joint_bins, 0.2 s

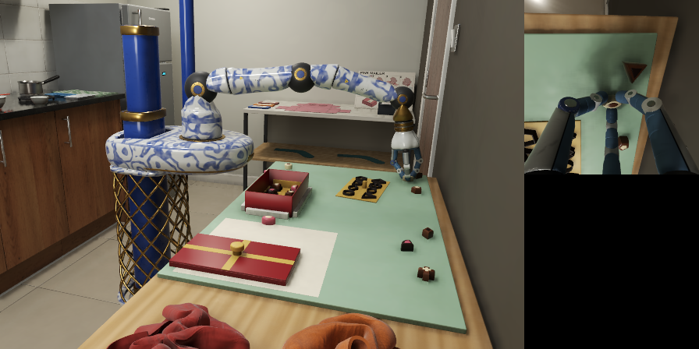R joints -12 77 -18 30 17 64 34, 756 78 30, 18 -1 -98, 84 -52 16, 16, tips 0 -15 147, 13 8 147, -16 9 147. Torso joints 506. Base. Camera 670 -1344 424, -27 92 -29, 96 28 2

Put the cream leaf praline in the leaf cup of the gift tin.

128 125 128 129 128 131 128 1 128 128 128 128 128 128 128 128 128 128 128 128 128
